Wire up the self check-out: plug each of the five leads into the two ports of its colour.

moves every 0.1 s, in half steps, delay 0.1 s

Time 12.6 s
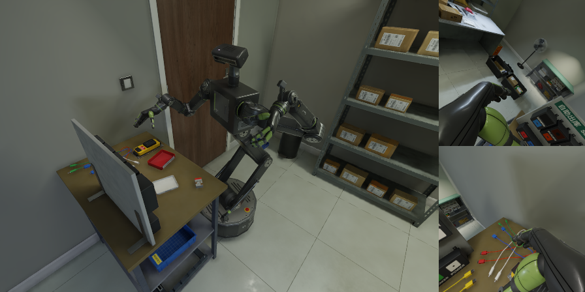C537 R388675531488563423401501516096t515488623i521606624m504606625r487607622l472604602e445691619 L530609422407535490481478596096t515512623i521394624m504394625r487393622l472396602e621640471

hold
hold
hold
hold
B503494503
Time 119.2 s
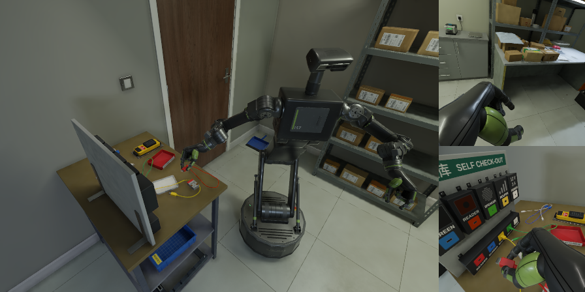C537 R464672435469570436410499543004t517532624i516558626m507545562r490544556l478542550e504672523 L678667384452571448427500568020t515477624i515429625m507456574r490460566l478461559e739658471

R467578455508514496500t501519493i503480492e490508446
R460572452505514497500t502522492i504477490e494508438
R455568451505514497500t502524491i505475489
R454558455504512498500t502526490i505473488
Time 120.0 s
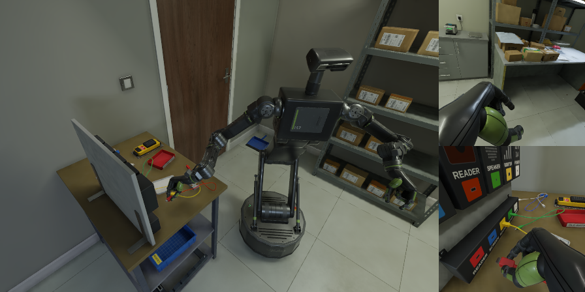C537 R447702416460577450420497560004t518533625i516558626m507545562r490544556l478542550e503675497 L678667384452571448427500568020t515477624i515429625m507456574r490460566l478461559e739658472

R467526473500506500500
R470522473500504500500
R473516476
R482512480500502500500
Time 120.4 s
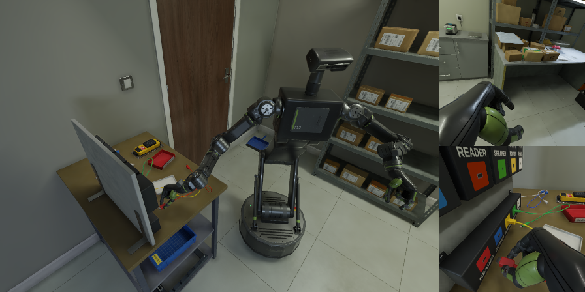C537 R438710409457577453424497565003t518534624i516559626m507545562r490544556l478542550e505675486 L678667384452571448427500568020t515477624i515429625m507456574r490460566l478461559e739658472

R489504488
R495500496t500518494i503479492
Rt500511497i502486495
hold
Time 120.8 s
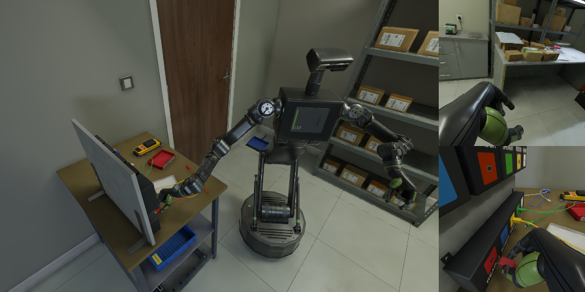C537 R435712406456577454425497566003t518533624i516559626m507545562r490544556l478542550e506675481 L678667384452571448427500568020t515477624i515429625m507456574r490460566l478461559e739658472

Rt500512496
Rt500513496
hold
hold
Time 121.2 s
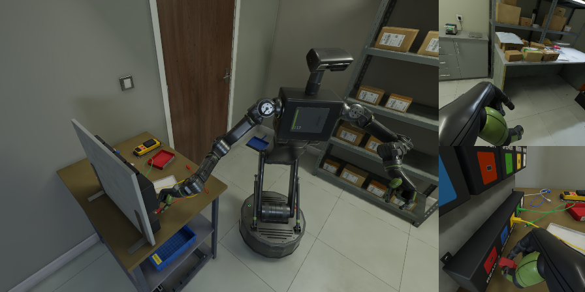C537 R435712406456577454425497566005t517532625i516558626m507545562r490544556l478542550e506675481 L678667384452571448427500568020t515477624i515429625m507456574r490460566l478461559e739658472

R499496502
hold
hold
hold
R498498499503500497500
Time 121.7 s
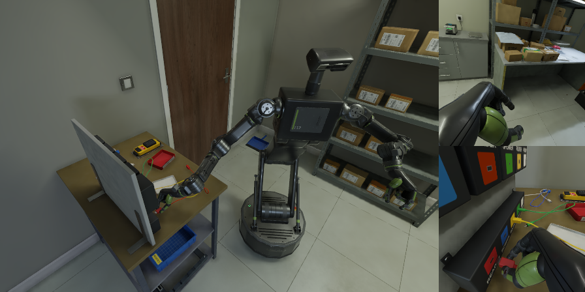C537 R435712406456577454425497566005t517532625i516558626m507545562r490544556l478542550e506675481 L678667384452571448427500568020t515477624i515429625m507456574r490460566l478461559e739658472

R495498493505498497500
R494498492507498498500
R494498492507500498500
R494498492
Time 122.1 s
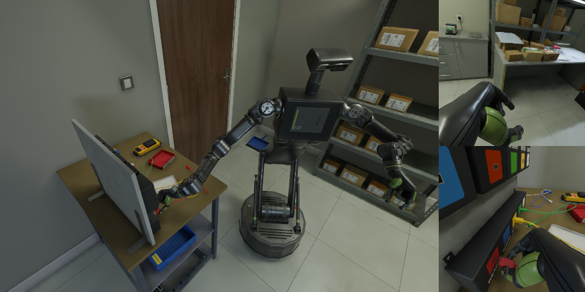C537 R434712404458579456424496565005t517532625i516558626m507545562r490544556l478542550e506673478 L678667384452571448427500568020t515477624i515429625m507456574r490460566l478461559e739658472

R495498493
R498498496500504500500
R499496494499506502500
Rt502516495i502484494
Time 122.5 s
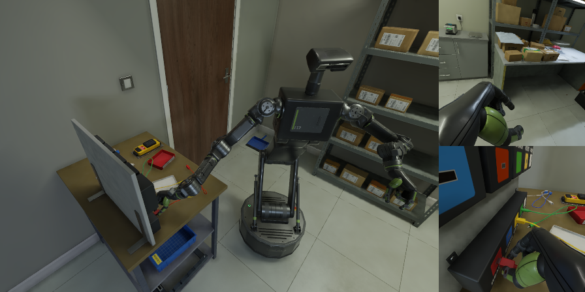C537 R433713403458581458425496566004t517532625i516558626m507545562r490544556l478542550e507672474 L678667384452571448427500568020t515477624i515429625m507456574r490460566l478461559e739658472

R500498497500502500500t503519494i503481493
Rt503521493i503479492
Rt504524491i504477490
Rt504526490i505474489
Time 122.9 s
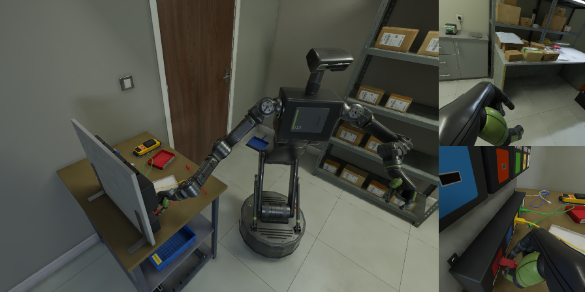C537 R432712402457581459427495568004t516533625i516559626m507545562r490544556l478542550e507672473 L678667384452571448427500568020t515477624i515429625m507456574r490460566l478461559e739658472

Rt504527489i505473488
R500498497
R498500493497502500500
R498500490497504500500
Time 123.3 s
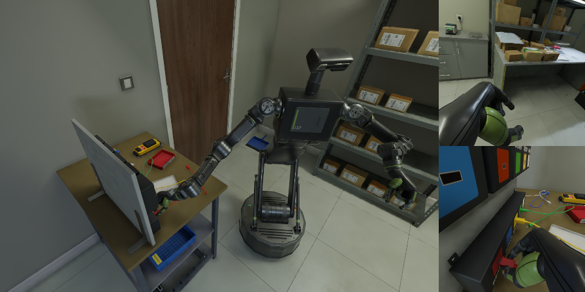C537 R432712402457581459427495568003t516533624i516559626m507545562r490544556l478542550e507672472 L678667384452571448427500568020t515477624i515429625m507456574r490460566l478461559e739658472

R497500487500504500500
R496500489500502500500
hold
Rt505525490i505472487
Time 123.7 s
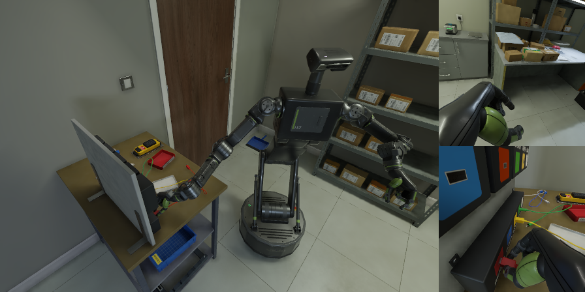C537 R432713401456581461429495570003t516534624i516559626m507545562r490544556l478542550e508671469 L678667384452571448427500568020t515477624i515429625m507456574r490460566l478461559e739658471

hold
hold
R496498489497502500500
R494498485497504500500
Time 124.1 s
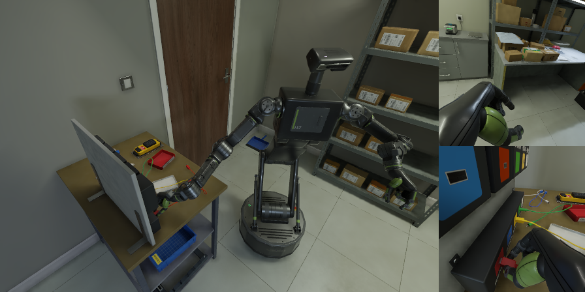C537 R432713401456581461429495570003t516534624i516559626m507545562r490544556l478542550e508671469 L678667384452571448427500568020t515477624i515429625m507456574r490460566l478461559e739658472

R494498485
hold
hold
R494498488
